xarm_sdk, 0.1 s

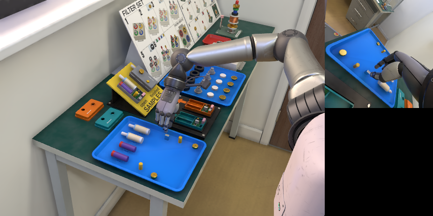R 407 -311 54, 0 0 -100, 20 98 0, 5, tips 13 26 105, 13 52 106, 5 36 62, -8 34 55. Base. Camera 259 443 697, 17 -78 -60, -96 -26 6
arm.set_servo_cartesian([407.5, -310.5, 54.2, 179.9, 0.1, 168.6])
arm.set_gripper_position(56)
arm.move_thumb(12.7, 26.3, 104.7)
arm.move_index(13.4, 52.0, 105.8)
arm.move_middle(5.3, 36.4, 62.3)
arm.move_ring(-8.4, 33.8, 55.2)
base.move(0.0, 0.0, 0.0)

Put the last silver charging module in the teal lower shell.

arm.set_servo_cartesian([406.7, -310.8, 53.2, 179.9, 0.1, 168.5])
arm.set_gripper_position(55)
arm.move_thumb(12.9, 26.3, 104.7)
arm.move_index(13.4, 52.3, 105.8)
arm.move_middle(5.4, 36.8, 61.9)
arm.move_ring(-8.4, 33.7, 54.8)
base.move(0.0, -0.2, 0.0)
